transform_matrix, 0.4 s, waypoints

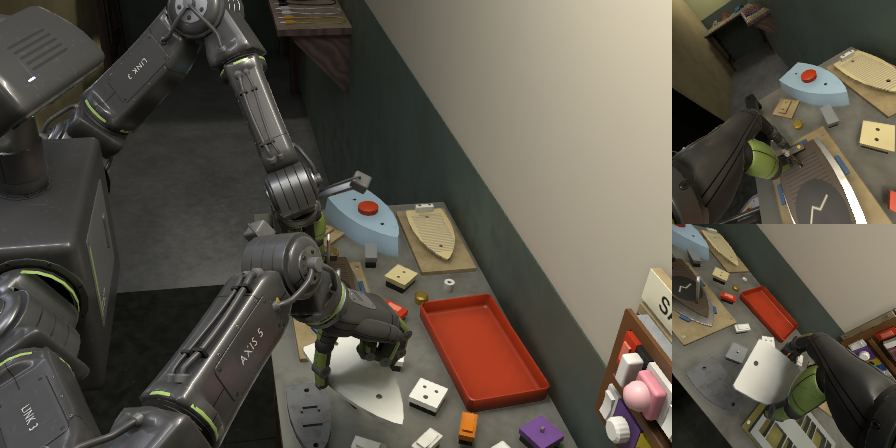R 417 -225 153, 0 0 -100, 94 34 0, 77, tips 13 -1 124, 24 92 125, 6 91 125, -10 43 56, -22 42 51. L 425 136 64, 21 -2 -98, -2 -100 1, 0, tips 15 -36 124, 16 -57 126, 7 -45 63, -10 -43 56, -22 -42 51. Base. Camera 271 -856 782, 15 82 -55, 99 -16 3
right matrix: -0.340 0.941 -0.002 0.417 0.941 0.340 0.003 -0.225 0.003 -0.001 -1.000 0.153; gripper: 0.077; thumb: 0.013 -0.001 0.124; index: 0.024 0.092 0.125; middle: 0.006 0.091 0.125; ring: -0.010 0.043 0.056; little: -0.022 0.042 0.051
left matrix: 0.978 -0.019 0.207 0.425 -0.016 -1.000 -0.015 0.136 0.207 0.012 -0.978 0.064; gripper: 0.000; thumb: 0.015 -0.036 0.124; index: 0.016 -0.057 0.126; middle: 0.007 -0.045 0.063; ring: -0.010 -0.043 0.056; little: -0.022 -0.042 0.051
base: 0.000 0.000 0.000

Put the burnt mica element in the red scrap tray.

right matrix: -0.340 0.940 -0.002 0.417 0.940 0.340 0.002 -0.225 0.003 -0.001 -1.000 0.153; gripper: 0.062; thumb: 0.015 0.021 0.125; index: 0.023 0.080 0.125; middle: 0.006 0.081 0.124; little: -0.021 0.041 0.051
left matrix: 0.979 -0.018 0.201 0.425 -0.008 -0.999 -0.050 0.136 0.201 0.047 -0.978 0.116; thumb: 0.017 -0.056 0.117; index: 0.019 -0.038 0.119; middle: 0.007 -0.045 0.062; ring: -0.011 -0.043 0.056; little: -0.021 -0.042 0.051
